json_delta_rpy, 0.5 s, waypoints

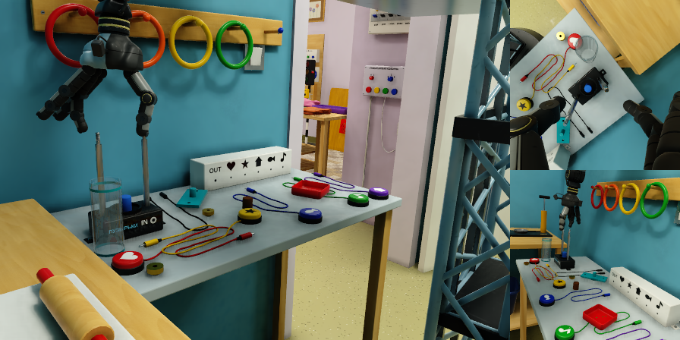R 565 357 238, -5 12 -99, 77 63 4, 100, tips 0 -63 176, 30 125 157, 0 60 178, -30 122 159. Camera -216 812 370, 63 -73 -25, -75 -66 3

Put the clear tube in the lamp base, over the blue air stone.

{"arm": {"position": {"x": -57.8, "y": 65.5, "z": -31.7}, "rotation": {"roll": -6.2, "pitch": -4.1, "yaw": 8.3}, "grip": 0.66, "thumb": {"thumb_x": 0.0, "thumb_y": 0.5, "thumb_z": 0.0}, "index": {"index_x": 0.0, "index_y": 0.0, "index_z": 0.1}, "middle": {"middle_x": 0.0, "middle_y": -0.4, "middle_z": 0.0}, "ring": {"ring_x": 0.0, "ring_y": 2.5, "ring_z": -2.4}}}
